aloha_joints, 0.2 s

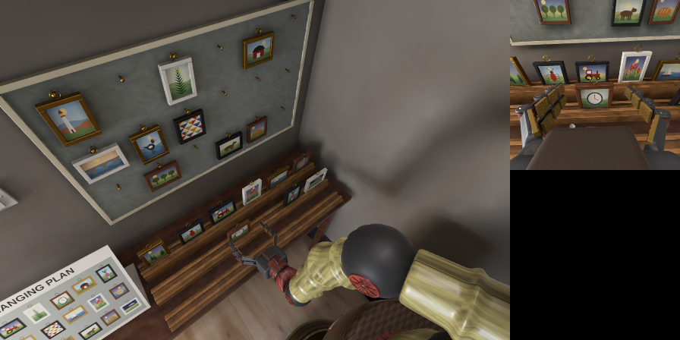R joints -12 0 96 78 14 -68 -2, 593 57 149, 96 -2 -28, -2 -100 1, 120. Torso joints 248. Base. Camera 257 293 1037, 49 -39 -78, -62 -79 1
[-0.208, 0.003, 1.681, 1.360, 0.239, -1.193, -0.030, 0.91, 0.248, 0.000, 0.000, 0.000]

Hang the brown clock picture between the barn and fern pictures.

[-0.214, 0.047, 1.684, 1.330, 0.242, -1.228, -0.023, 0.91, 0.248, 0.000, 0.000, 0.000]
